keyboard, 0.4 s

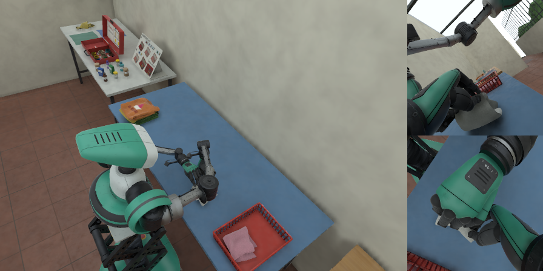R 116 1287 945, 45 62 -65, -36 78 51, 1, tips 17 36 125, 22 52 126, 8 52 126, -13 47 122, -28 49 109. L 43 1286 896, 42 65 -63, -36 76 54, 0, tips 15 -37 124, 21 -53 126, 4 -51 127, -13 -48 122, -27 -49 109. Base. Camera 1395, 5 70 71, 100 -7 0

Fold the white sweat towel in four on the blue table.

R> a5 f7 w6 l1 x1 L> a4 f5 w6
